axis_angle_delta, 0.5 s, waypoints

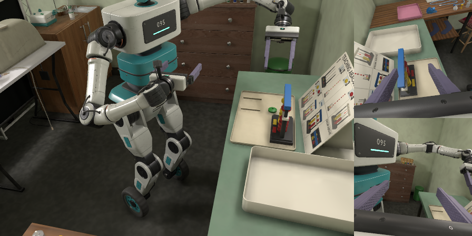R 345 -99 1110, -34 94 -7, 94 35 3, 128. L 614 178 1069, 31 -67 -68, -91 -41 0, 81. Base. Camera 1070 -919 1645, -56 59 -58, 75 65 -6

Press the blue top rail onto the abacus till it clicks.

right position: 0.0 0.0 0.0; rotation: -0.90 -0.32 -0.29 0.1
left position: -2.1 0.1 0.9; rotation: 0.07 0.89 -0.45 0.5; gripper: 9.0
base: 0.0 0.0 0.0
